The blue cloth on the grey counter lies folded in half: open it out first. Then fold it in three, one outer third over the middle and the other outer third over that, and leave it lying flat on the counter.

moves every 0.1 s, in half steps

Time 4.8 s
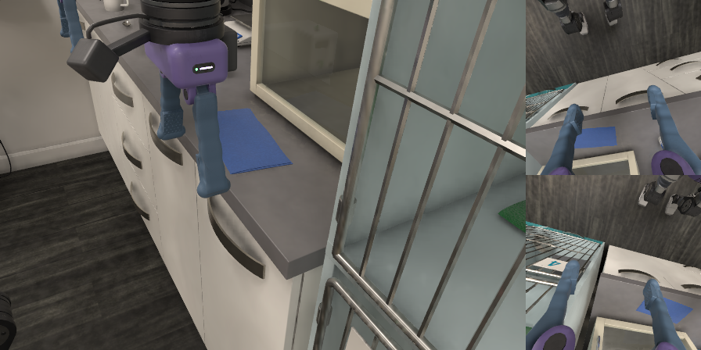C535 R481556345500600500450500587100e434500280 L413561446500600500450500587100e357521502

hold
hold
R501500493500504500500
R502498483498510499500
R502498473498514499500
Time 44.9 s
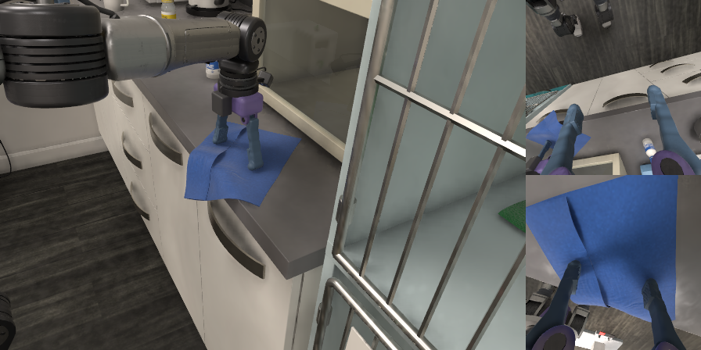C535 R489602422500600501559501419096e448533354 L404561462500600500450500587100e344522511

R501506498500574500500
R501506498497574500500
R500506500497574500500
R501506498500576500500
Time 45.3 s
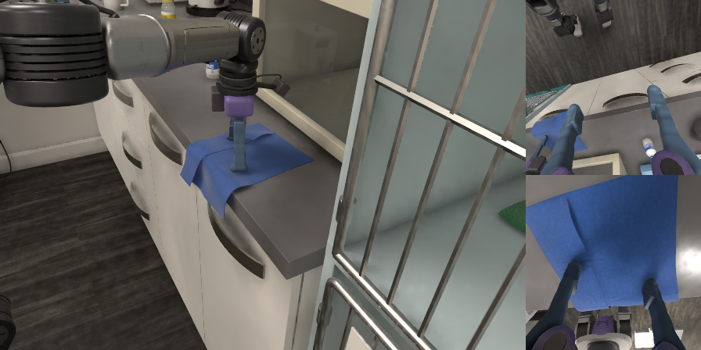C535 R489602422500600500507500400096e448533355 L404561462500600500450500587100e344522511

R503506497500576500500e502490501
R500506497497574500500
R498506499497574500500
R501506498499574502500
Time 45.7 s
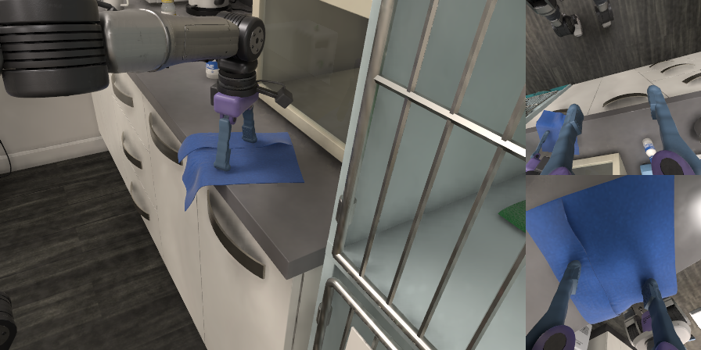C535 R489602422500600500452500412096e448531355 L404561462500600500450500587100e344523511

R503506497499574502500
R501506496497576500500
R500506497497576500500
R501506498499572502500
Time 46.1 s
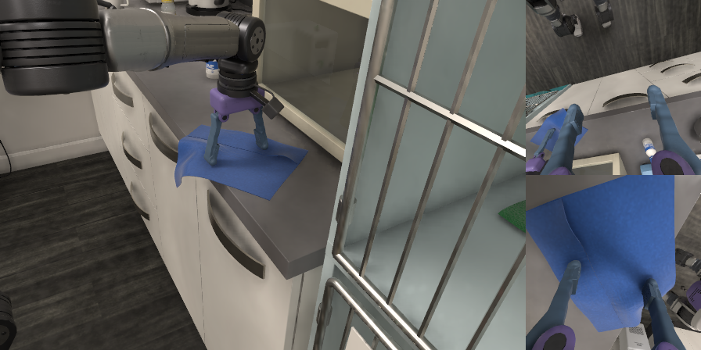C535 R489602422500600501413500452096e448530355 L404561462500600500450500587100e344523511

R503506500499560502500
R504506498499546502500
R504506498499540502500
R503506500497536500500
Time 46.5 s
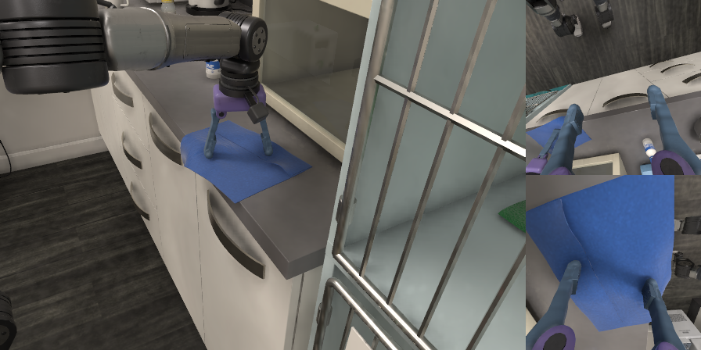C535 R490602422500600501401500488096e447530356 L404561462500600500450500587100e344523511

R503506500497530500500
R501506498499522502500
R498506496499512502500
R495506493
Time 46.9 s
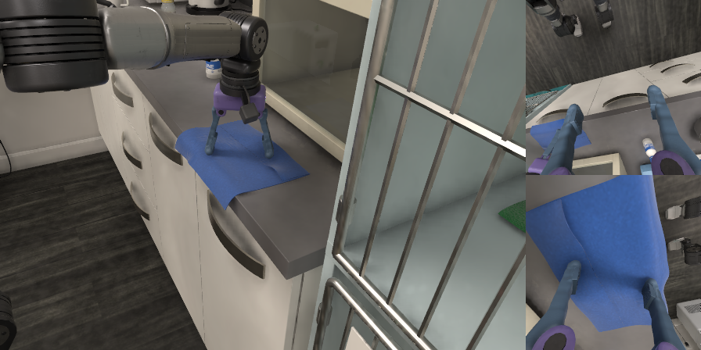C535 R490602422500600501400500505096e447530356 L404561462500600500450500587100e344523511

hold
hold
hold
hold
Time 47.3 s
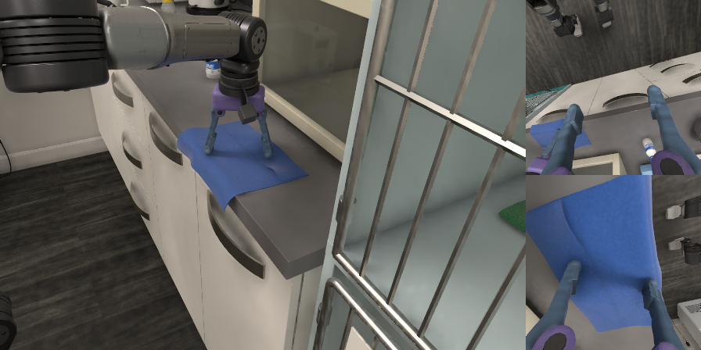C535 R490602422501600500400501505096e447530356 L404561462500600500450500587100e344523511

R497506497499500502500
hold
hold
hold
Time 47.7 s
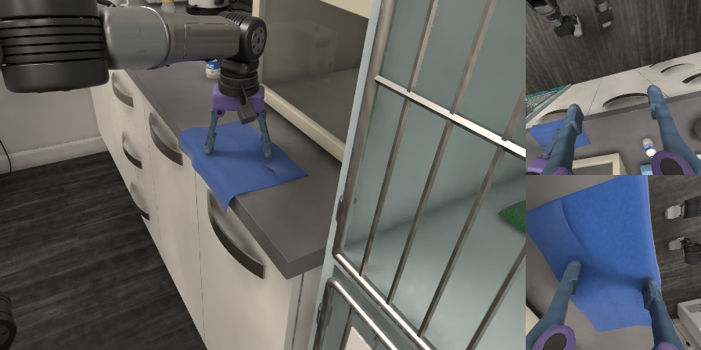C535 R490602422501600500400501505096e447530356 L404561462500600500450500587100e344523511

hold
hold
hold
hold
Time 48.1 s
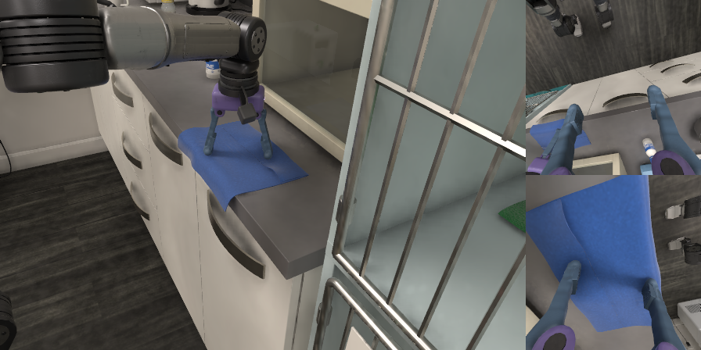C535 R490602422501600500400501505096e447530356 L404561462500600500450500587100e344523511

R504506501499502502500
R510508503
R513508506499502502500
R512508505499502502500
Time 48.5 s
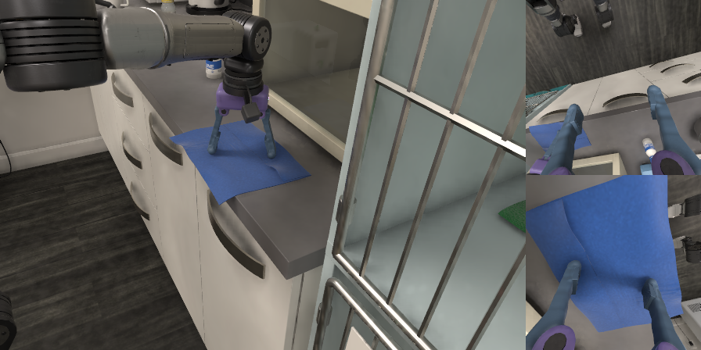C535 R492602423500600500400500507096e446531359 L404561462500600500450500587100e344523511

R507508504
hold
hold
hold
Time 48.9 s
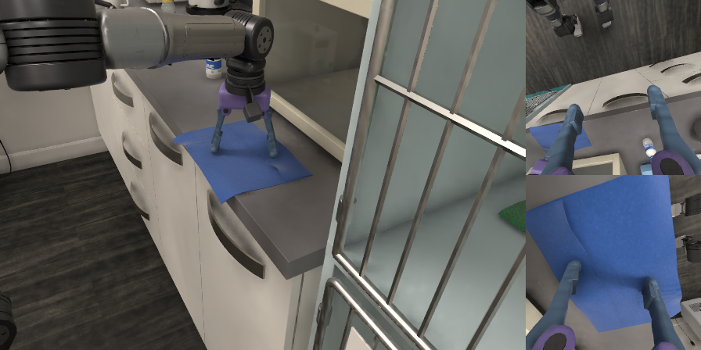C535 R492602423500600500400500508096e445532360 L404561462500600500450500587100e344523511

hold
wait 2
R500494497
R503480490500492503490
R517470467502478501484
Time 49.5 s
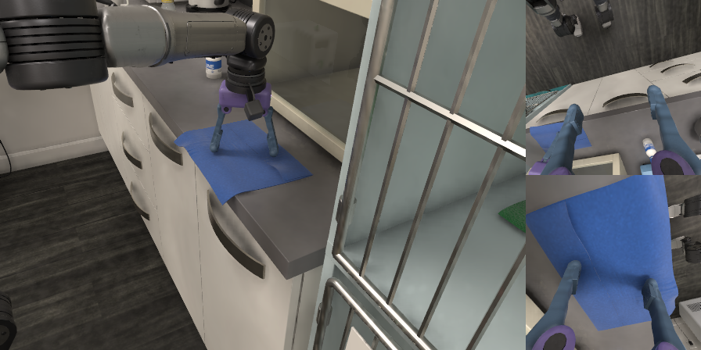C535 R493600423500600500400500505096e446531359 L405561462500600500450500587100e344523511

R530468441500470500468
R536484431500468500500
R535504435500472500500
R522522456500480500500
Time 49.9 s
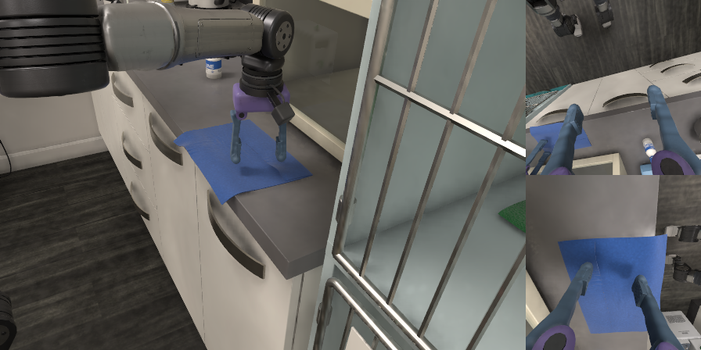C535 R500596409500600500401500483064e450528347 L404561462500600500450500587100e344523511

R511528478500488500500
R505524491
R503516497
R501508498
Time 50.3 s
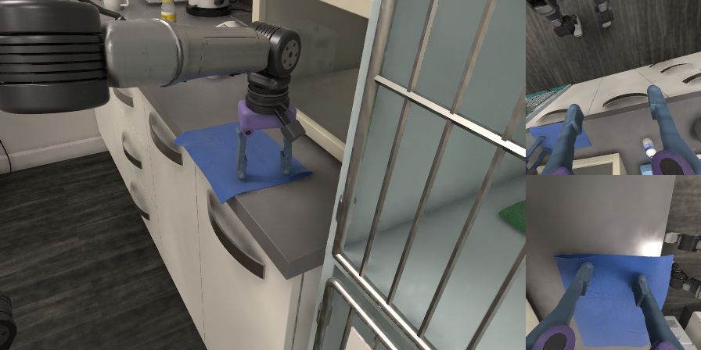C535 R502601406500600501403500478063e451530346 L404561462500600500450500587100e344523511

R500506497
R496494499499496502500
R490480502498492499500
R481468513502484491500
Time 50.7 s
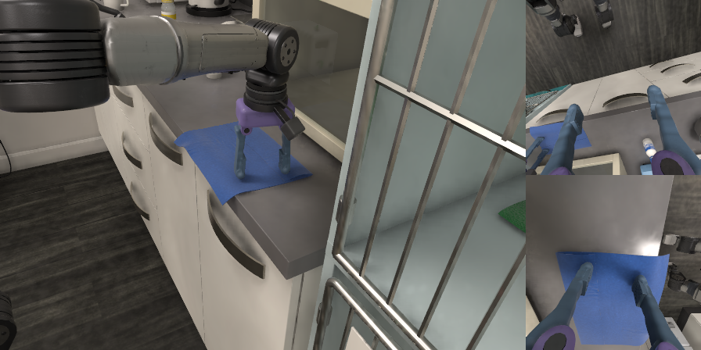C535 R501599406501600500403501474064e451529344 L405561462500600500450500587100e344523511

R469462521506476484500
R452466525508478475500
R438474529512482471500
R434484528515484471500
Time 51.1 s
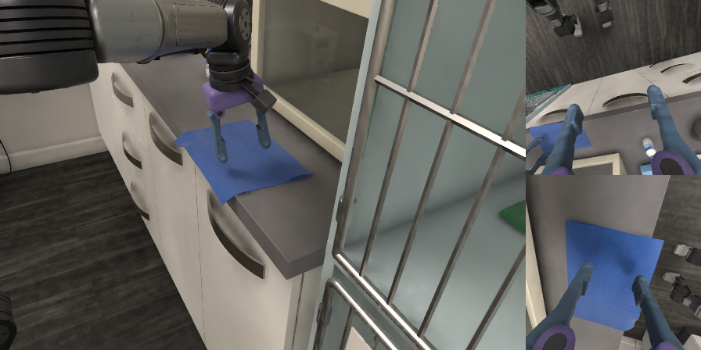C535 R491592411518598508410520460064e453520334 L404561462500600500450500587100e344523511

R436494522515486471500
R443506514515488471500
R452516506516490469500
R462522501518492470500e504524474
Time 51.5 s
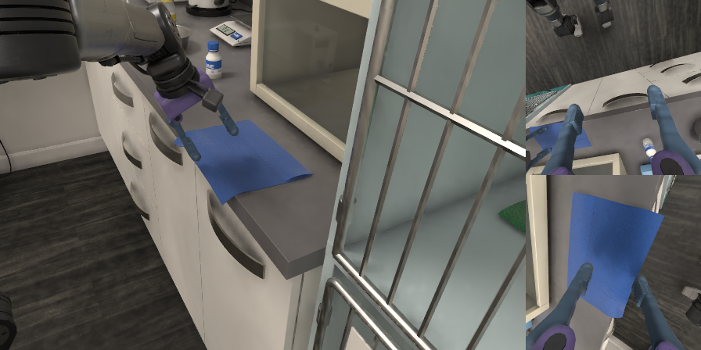C535 R478593415540589522422545456064e453516327 L404561462500600500450500587100e344523511

R469524500518496473500e508592457
R480524496518500473500e501644450
R491522492515502473500e489636454
R498514493509502484500e488580474
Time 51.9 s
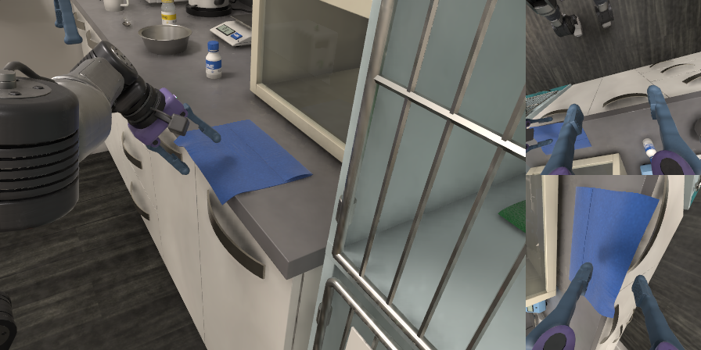C535 R473598414556576533434565462064e452541318 L404561462500600500450500587100e344523511

hold
hold
hold
hold
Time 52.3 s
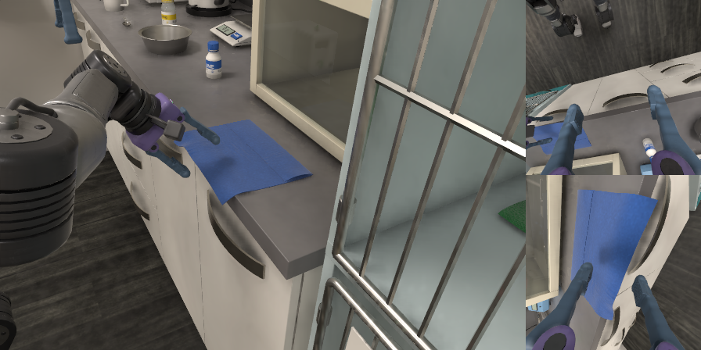C535 R473598414558574534436567463064e452544317 L404561462500600500450500587100e344523511

hold
R509526505502500494500e495528503
R519546511505500491500e489550504
R528540516e489546506
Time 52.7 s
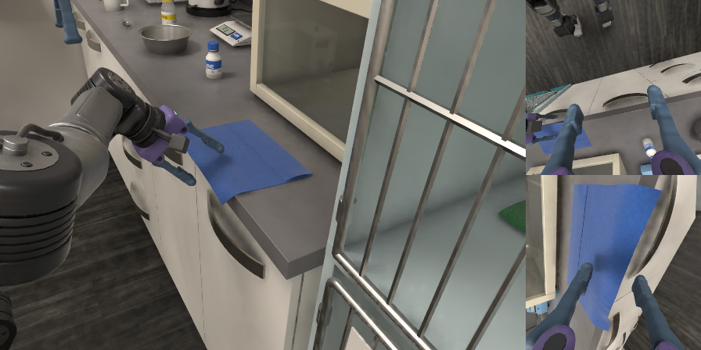C535 R476604415561571535438570465064e451549317 L404561462500600500450500587100e344523511

R531518516501500498496e492532509
R515496507e496514502
R497482497500500500488
R491478495
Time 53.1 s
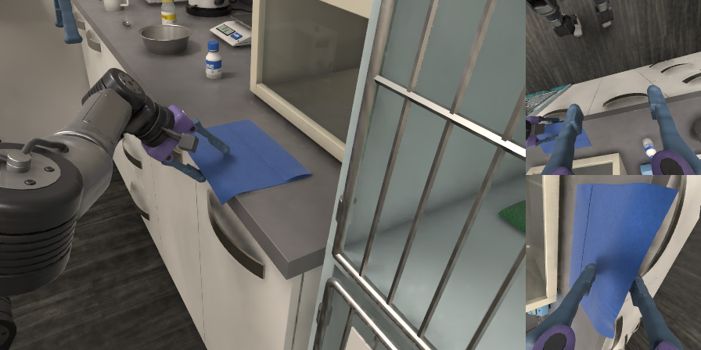C535 R478603416561571535438570465052e450553318 L404561462500600500450500587100e344523511

R493484496500500500490
R496486499
R500490500500500500486
R500492497
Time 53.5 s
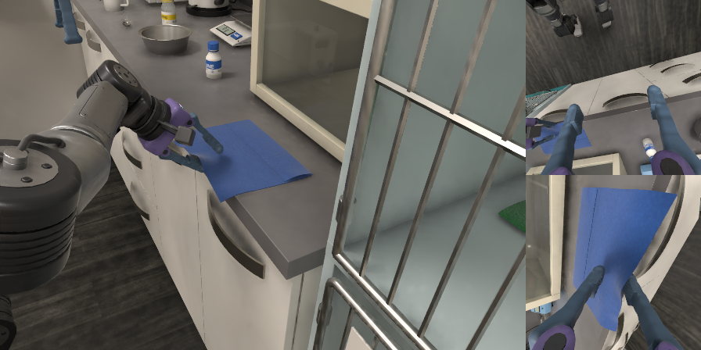C535 R477600416561571535438570465028e450552317 L404561462500600500450500587100e344523511

R497494497500500500483
R494500498
R493506496
R495506496
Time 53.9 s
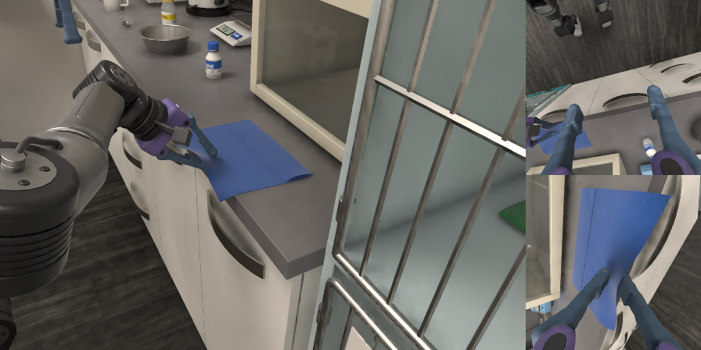C535 R476600415561571535438570465012e450552317 L404561462500600500450500587100e344523511

R498502499
hold
R500500500500500500488
hold
hold
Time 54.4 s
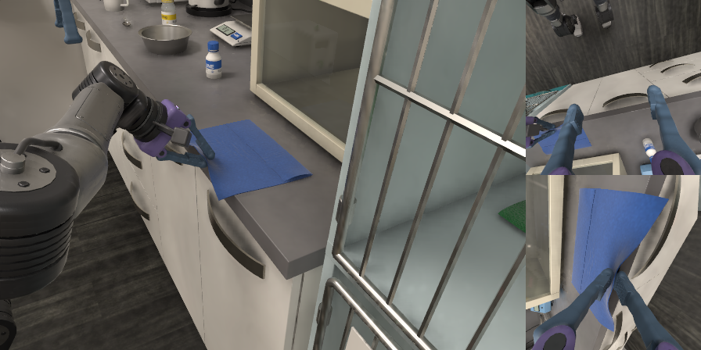C535 R476601415561571535438570465002e450552316 L404561462500600500450500587100e344523511

hold
R500496500496500505500
R498486499490500515500
R500476500485500524500
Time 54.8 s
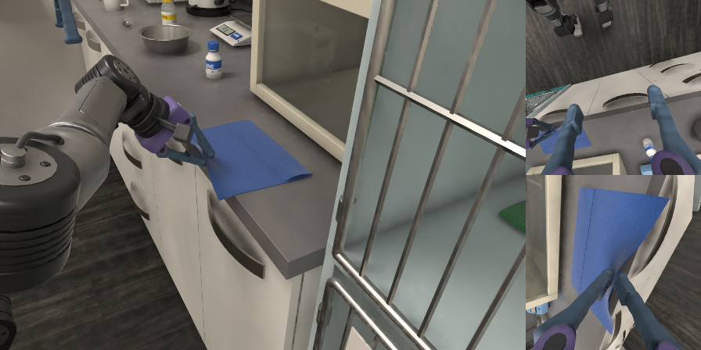C535 R476599415557575533435566462002e450550317 L404561462500600500450500587100e344523511

R507474504484500528500
R516476512484500528500e510466535
R524478515484500528500
R531482519484500528500
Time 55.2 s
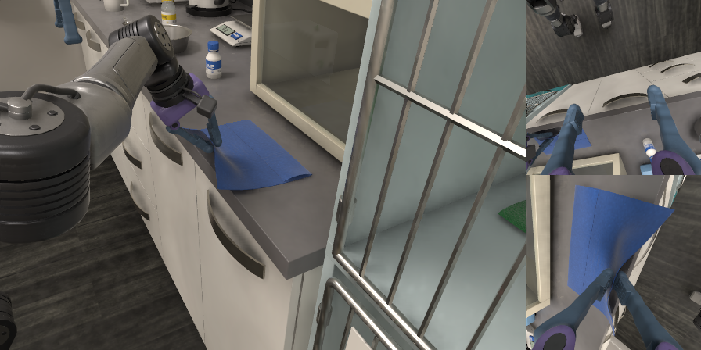C535 R479594417539589522423545455002e452544325 L404561462500600500450500587100e344523511

R540488524484500528500
R547494528485500527500
R553498530486500525500
R550502527489500519500
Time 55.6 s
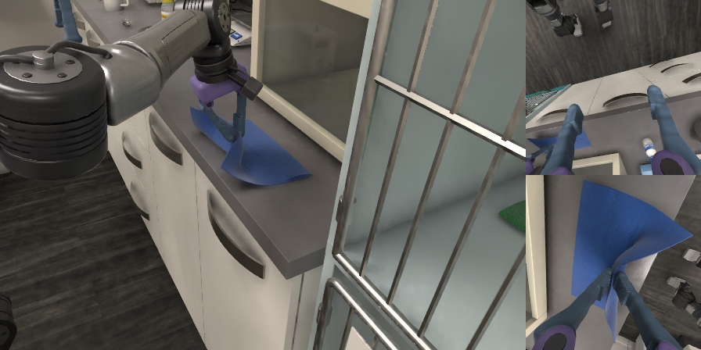C535 R490592423519598511416522451002e451540342 L404561462500600500450500587100e344523511

R543506524491500513500
R540508521492502512500
R538510520496502505500
R540518521502500494500
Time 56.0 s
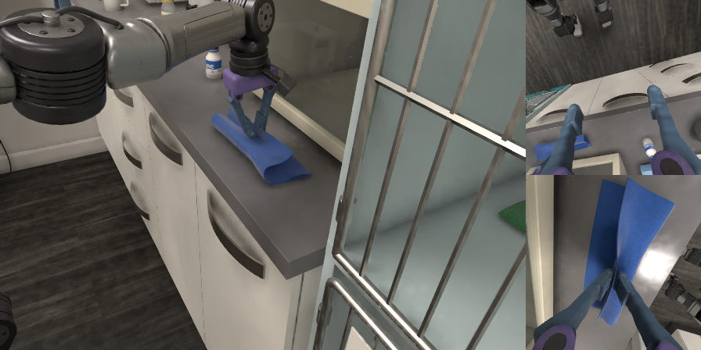C535 R498594428509599506414511450002e444537361 L404561462500600500450500587100e344523511

R538524517506500487500
R531526513507500485500
R521520510505500488500
R510510503
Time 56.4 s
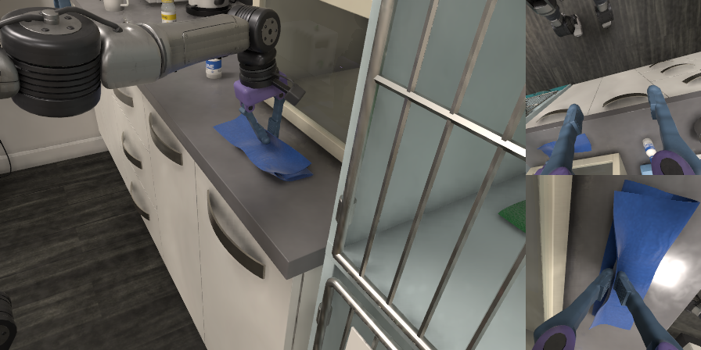C535 R504599432518598511415521451002e442539366 L404561462500600500450500587100e344523511

hold
hold
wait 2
R500500500500500500510
hold
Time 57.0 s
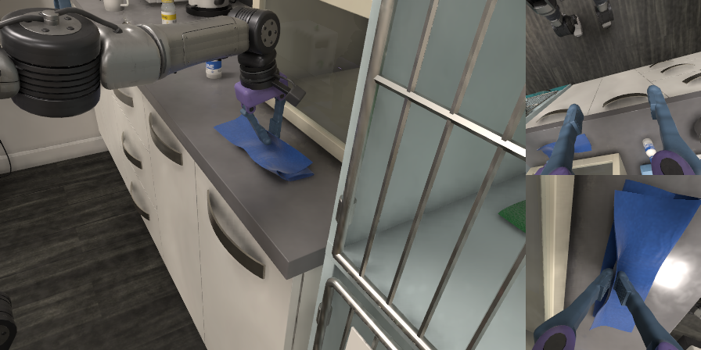C535 R505599432518598511416521451002e442539366 L404561462500600500450500587100e344523511

hold
hold
R500500500500502500506
R506500505503502497500
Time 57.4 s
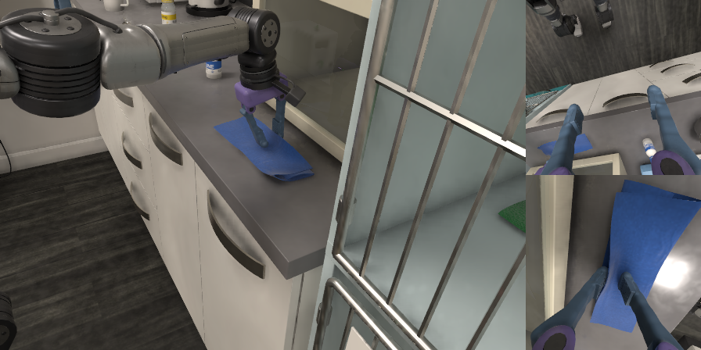C535 R505599432519598511415522452018e442539366 L404561462500600500450500587100e344523511

R516502512506500490510
R525502514507500485500
R528496514507500485508
R519480511506500490500
